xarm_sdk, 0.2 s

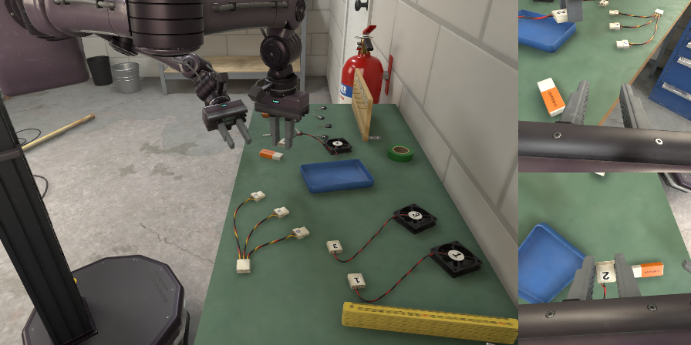R 442 -409 93, 2 1 -100, -39 92 0, 23. L 405 -280 55, -12 -91 -40, -99 14 -2, 35. Camera -35 -1026 491, 47 71 -52, 82 -57 -3
right.set_servo_cartesian([442.3, -409.2, 92.7, 179.7, 1.5, -157.1])
right.set_gripper_position(174)
left.set_servo_cartesian([405.0, -280.4, 54.8, -177.5, -66.1, -100.6])
left.set_gripper_position(273)

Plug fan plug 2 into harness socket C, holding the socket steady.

right.set_servo_cartesian([424.2, -390.6, 81.7, 179.6, 2.0, -134.2])
right.set_gripper_position(1)
left.set_servo_cartesian([405.0, -282.0, 53.9, -177.1, -66.1, -100.9])
left.set_gripper_position(276)
